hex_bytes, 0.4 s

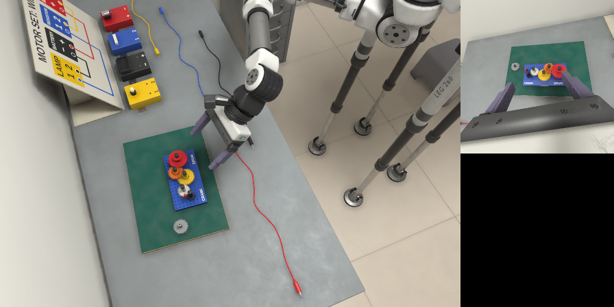R -76 783 406, -62 72 -32, -46 0 89, 95. Base. Camera 1756, -2 89 45, 100 2 0

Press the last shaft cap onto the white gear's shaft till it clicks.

7F38057CD8198117F0220800800800
